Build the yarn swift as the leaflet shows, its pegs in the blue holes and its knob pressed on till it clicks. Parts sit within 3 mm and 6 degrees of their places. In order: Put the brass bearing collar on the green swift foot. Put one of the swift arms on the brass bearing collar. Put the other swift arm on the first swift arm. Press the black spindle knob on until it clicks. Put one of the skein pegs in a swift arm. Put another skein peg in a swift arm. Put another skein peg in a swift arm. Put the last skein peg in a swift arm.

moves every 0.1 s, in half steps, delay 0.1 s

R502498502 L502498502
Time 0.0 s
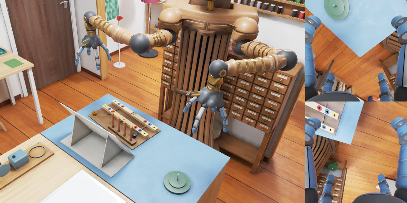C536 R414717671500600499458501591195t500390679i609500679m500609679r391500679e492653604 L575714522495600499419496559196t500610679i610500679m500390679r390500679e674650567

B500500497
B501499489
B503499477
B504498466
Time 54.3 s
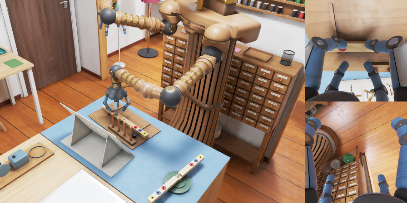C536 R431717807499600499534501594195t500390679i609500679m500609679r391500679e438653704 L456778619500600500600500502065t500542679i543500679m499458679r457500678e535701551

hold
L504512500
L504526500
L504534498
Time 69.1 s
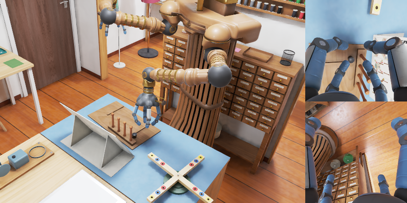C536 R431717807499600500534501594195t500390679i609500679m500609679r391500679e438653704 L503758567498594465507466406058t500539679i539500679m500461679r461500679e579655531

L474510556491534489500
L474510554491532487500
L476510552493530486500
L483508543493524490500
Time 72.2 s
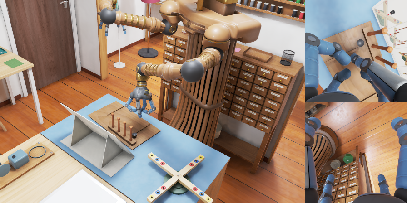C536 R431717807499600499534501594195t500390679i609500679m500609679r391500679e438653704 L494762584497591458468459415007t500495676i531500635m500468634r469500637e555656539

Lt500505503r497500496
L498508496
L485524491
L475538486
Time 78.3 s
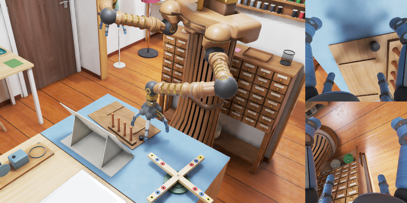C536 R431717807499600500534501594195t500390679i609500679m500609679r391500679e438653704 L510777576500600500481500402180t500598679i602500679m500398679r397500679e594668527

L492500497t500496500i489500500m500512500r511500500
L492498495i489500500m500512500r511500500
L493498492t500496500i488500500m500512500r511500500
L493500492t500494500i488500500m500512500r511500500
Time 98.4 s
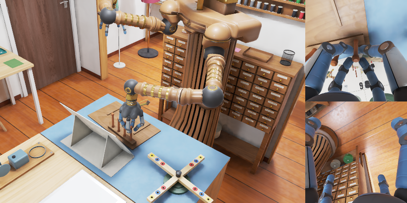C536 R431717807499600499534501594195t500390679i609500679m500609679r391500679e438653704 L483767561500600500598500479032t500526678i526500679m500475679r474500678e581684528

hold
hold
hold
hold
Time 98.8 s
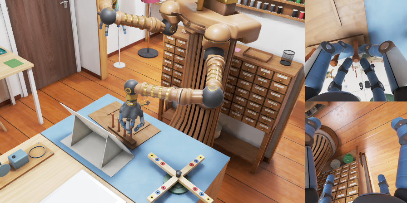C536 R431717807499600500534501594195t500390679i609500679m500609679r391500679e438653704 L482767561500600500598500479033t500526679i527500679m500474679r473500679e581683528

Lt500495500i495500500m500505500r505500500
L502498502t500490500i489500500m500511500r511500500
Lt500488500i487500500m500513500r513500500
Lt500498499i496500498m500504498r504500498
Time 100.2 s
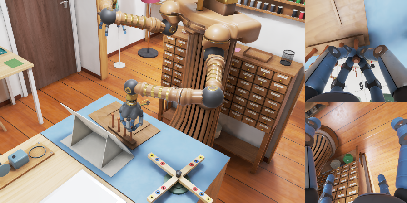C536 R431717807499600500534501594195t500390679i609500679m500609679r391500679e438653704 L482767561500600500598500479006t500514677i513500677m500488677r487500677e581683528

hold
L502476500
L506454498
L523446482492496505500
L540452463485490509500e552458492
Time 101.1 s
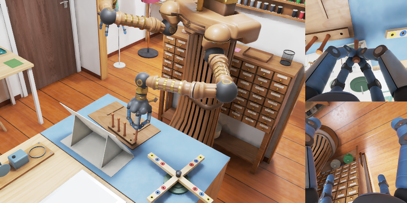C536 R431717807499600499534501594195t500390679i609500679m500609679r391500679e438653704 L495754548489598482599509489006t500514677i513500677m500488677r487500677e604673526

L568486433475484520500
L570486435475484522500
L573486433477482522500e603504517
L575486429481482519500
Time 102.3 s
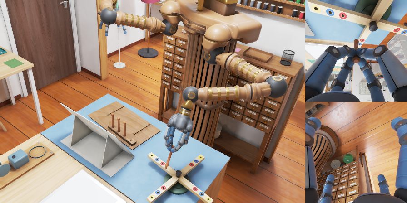C536 R431717806499600499534501594195t500390679i609500679m500609679r391500679e438653704 L541746497474587457590538523006t500514677i513500677m500488677r487500677e662673543

L567490427528482492500
L565492427529484490500
L563494429529484488500
L563492429529482486500e458486477
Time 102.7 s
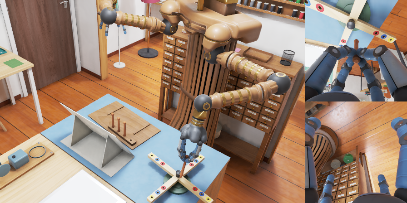C536 R431717806499600500534501594195t500390679i609500679m500609679r391500679e438653704 L556745481484595474588526541006t500514677i513500677m500488677r487500677e661671543

L563492431529482486500e448484472
L560494436527484486500e446490472
L550504444521486486500
L539518459515490489500
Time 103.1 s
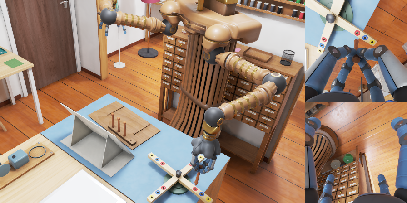C536 R431717806499600500534501594195t500390679i609500679m500609679r391500679e438653704 L569745467495600494583507555006t500514677i513500677m500488677r487500677e651669538

L523530478508494493500
L508534495502498496500
L500520504
L500504504
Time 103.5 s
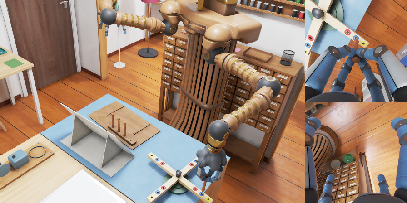C536 R431717806499600500534501594195t500390679i609500679m500609679r391500679e438653704 L573751462500600501581500558006t500514677i513500677m500488677r487500677e648673536

hold
hold
hold
hold
hold
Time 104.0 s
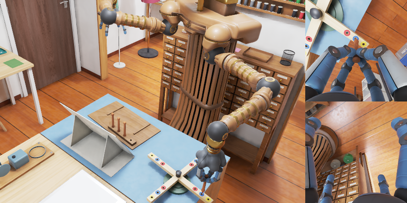C536 R431717806499600500534501594195t500390679i609500679m500609679r391500679e438653704 L573752462500600500581500558006t500514677i513500677m500488677r487500677e648673536

L500496506
Lt500489494i481498488m500520487r519501488
hold
L500498502
hold
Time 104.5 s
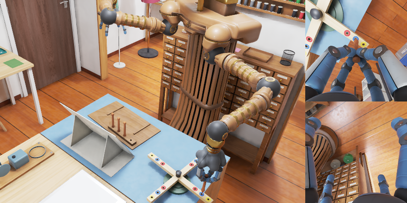C536 R431717806499600500534501594195t500390679i609500679m500609679r391500679e438653704 L573752463500600500581500558006t500514677i513500677m501488677r487500677e648673536

L500500502
L498504502
L498506502
L500508504
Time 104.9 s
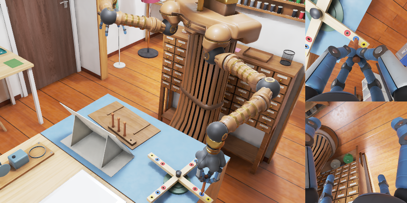C536 R431717806499600500534501594195t500390679i609500679m500609679r391500679e438653704 L573753462500600500581500558006t500514677i513500677m501488677r487500677e648674535

L500506504e492498497
L500504504
hold
hold
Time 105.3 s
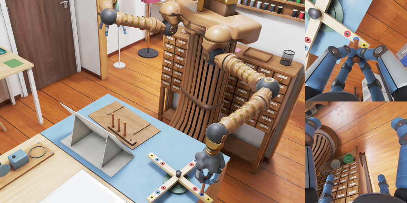C536 R431717806499600500534501594195t500390679i609500679m500609679r391500679e438654704 L573754463500600500581500558006t500514677i513500677m501488677r487500677e647673536

L502498502
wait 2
L500498504
L500500504
L502502502
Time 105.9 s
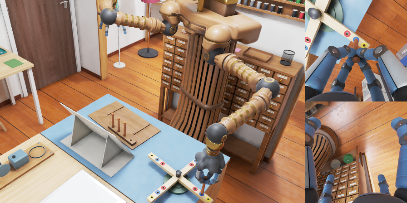C536 R431717806499600500534501594195t500390679i609500679m500609679r391500679e438654704 L573755463500600500581500558006t500514677i513500677m501488677r487500677e648674536

L502502500
L500504502
L500506504
L502508504
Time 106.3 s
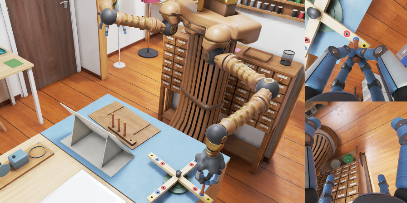C536 R431717806499600500534501594195t500390679i609500679m500609679r391500679e438654704 L573756462500600500581500558006t500514677i513500677m501488677r487500677e647675535

L504508506
L502508506
L502506504
hold
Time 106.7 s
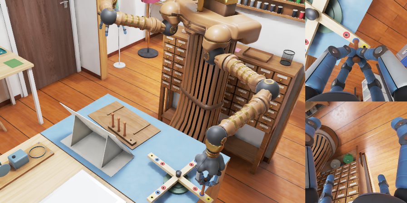C536 R431717806499600500534501594195t500390679i609500679m500609679r391500679e438654704 L573758463500600500581500558006t500514677i513500677m501488677r487500677e648676536

hold
L500498504
hold
hold
hold
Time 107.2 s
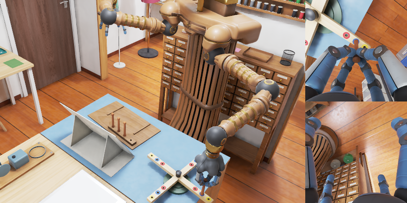C536 R431717806499600500534501594195t500390679i609500679m500609679r391500679e438654704 L573759463500600500581500558007t500514678i513500677m501488677r487500677e648676536

Lt500494497i490499495m500510494r510500495
Lt500499500i499500500m500501500r501500500
Lt500501500i501500500m500499500r499500500
Lt500502499i501500499m500499499r499500499
Lt500502499i502500499m500499499r498500499
Lt500503499i502500499m500498499r498500499
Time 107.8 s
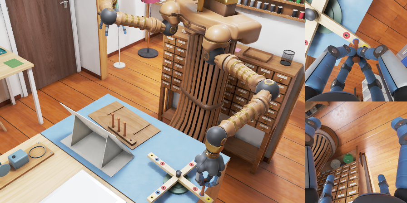C536 R431717806499600500534501594195t500390679i609500679m500609679r391500679e438654704 L573759463500600500581500558011t500516678i515500678m500486678r485500678e648676536

Lt500509501i510500501m500489501r490500501
Lt500509501i510500501m500488501r490500501
hold
Lt500503501i504500501r496500501
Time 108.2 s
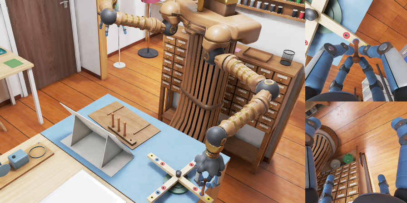C536 R431717806499600500534501594195t500390679i609500679m500609679r391500679e438654704 L573759463500600500581500558029t500525678i524500678m500476678r477500678e648676536

Li502500501r498500501
Lm500499501
hold
Lr499500500
hold
L500484502
L500462502
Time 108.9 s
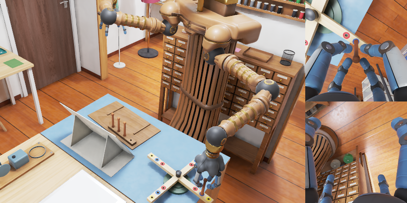C536 R431717806499600500534501594195t500390679i609500679m500609679r391500679e438654704 L573759463500600500581500558034t500527679i526500679m501473679r473500679e648676536

L493444515496502502500e506472504
L478440532490506507500e519466511
L458452553483510511500e535476520
L441476572477514514500e540494521
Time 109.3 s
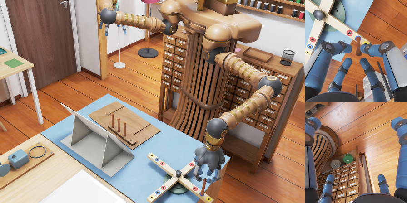C536 R431717806499600500534501594195t500390679i609500679m500609679r391500679e438653704 L570748466497600495583506555034t500527679i526500679m500473679r473500679e653669539

L428488583471516516500e542498523
L426496587469516516500e535508520
L426494587469518516500e525510514
L426496587471518516500e513512507
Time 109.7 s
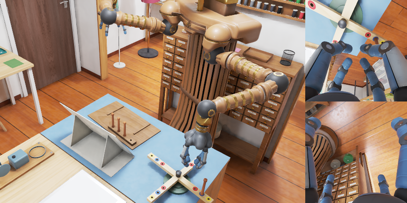C536 R431717806499600500534501594195t500390679i609500679m500609679r391500679e438653704 L554745483485595474587526542034t500527679i526500679m501473679r473500679e661669543

L426496587473516514500e498510498
L426496585475516510500
L424498586478516506500
L424498586482516501500
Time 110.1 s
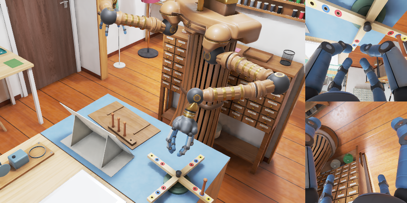C536 R431717806499600500534501594195t500390679i609500679m500609679r391500679e438653704 L535745504472586457589540522034t500527679i526500679m500473679r473500679e658672541

L424498584486516499500e429500463
L426498583492514495500e415488460
L426498583497514492500e401490459
L423500582501514488500e391488460
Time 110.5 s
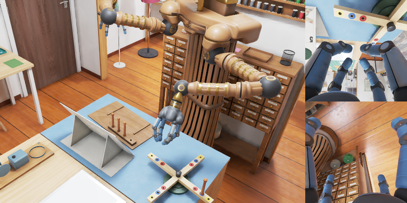C536 R431717806499600500534501594195t500390679i609500679m500609679r391500679e438653704 L520745519470583453591539510034t500527679i526500679m501473679r473500679e641671533

L423502582507516485500e379484466
L423504582511516483500e372486475
L423500580517516481500e374486481
L423502580521516479500e373494487
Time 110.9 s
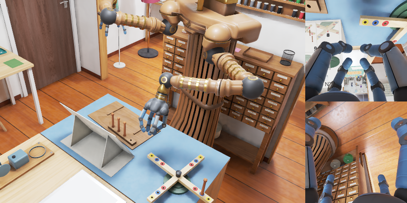C536 R431717806499600500534501594195t500390679i609500679m500609679r391500679e438653704 L504746537475589461596528501034t500527679i526500679m501473679r473500679e615667527

L423502580524516476500e373500493
L423504580526516476500e374506501
L423502578527516478500e376512509
L425504577527516480500e381522514
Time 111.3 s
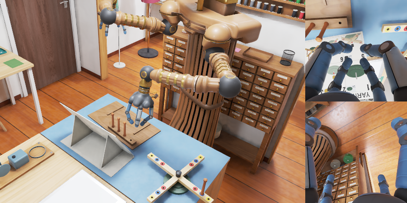C536 R431717807499600500534501594195t500390679i609500679m500609679r391500679e438653704 L487747555488597481599511493034t500527679i526500679m501473679r473500679e588668528

L433510571525516482500e393528518
L444520558521514486500e411536518
L465530539515508491500e445536512
L485536515e474528506
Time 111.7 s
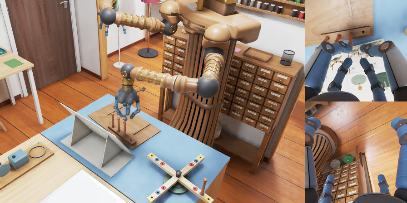C536 R431717807499600500534501594195t500390679i609500679m500609679r391500679e438653704 L473750570500600498599500483034t500527679i526500679m501473679r473500679e569674531

L500530502
hold
L504500500
hold
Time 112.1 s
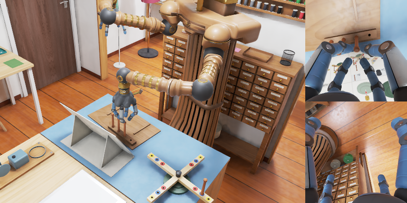C536 R431717807499600500534501594195t500390679i609500679m500609679r391500679e438653704 L472755571500600500599500483034t500527679i526500679m501473679r473500679e569676531

hold
hold
hold
L504498498
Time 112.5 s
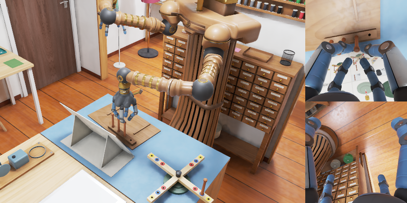C536 R431717807499600499534501594195t500390679i609500679m500609679r391500679e438653704 L472756571500600500599500483034t500527679i526500679m501473679r473500679e569676531

hold
hold
hold
L504512500500502500500
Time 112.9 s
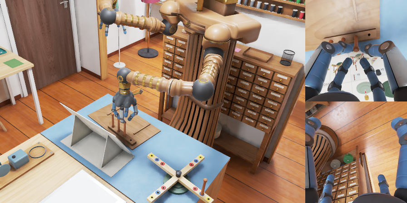C536 R431717807499600500534501594195t500390679i609500679m500609679r391500679e438653704 L473755570500600500599500483034t500527679i526500679m501473679r473500679e569676531

L504526500
L502534502
L502534502
L502530500500500502500
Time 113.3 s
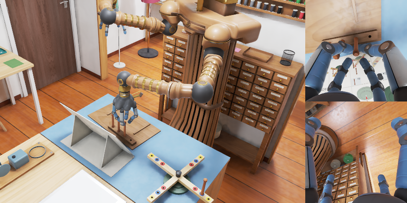C536 R431717807499600500534501594195t500390679i609500679m500609679r391500679e438653704 L473762570500600500598500482034t500527679i526500679m501473679r473500679e569680531

L504524500
L504516502
L502510502
hold
